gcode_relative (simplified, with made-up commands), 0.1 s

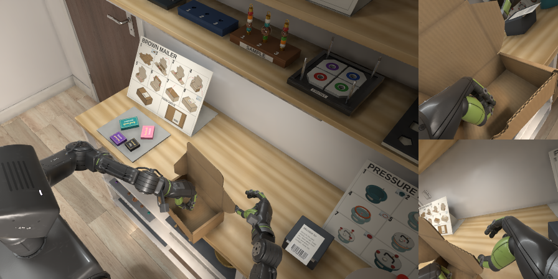R 547 -170 937, 7 87 -49, 100 -3 8, 47, tips 15 16 124, 24 78 125, 6 78 125, -10 40 66, -21 39 60. L 456 -3 816, 4 -13 -99, -93 36 -9, 0, tips 14 -40 121, 24 -48 125, 4 -46 122, -10 -42 61, -21 -40 55. Base. Camera 73 -474 1876, 47 46 -75, 70 -72 0

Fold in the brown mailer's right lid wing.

T1 G91 G1 X0.0 Y0.0 Z0.0 A0.0 B0.0 C0.0 S47.9
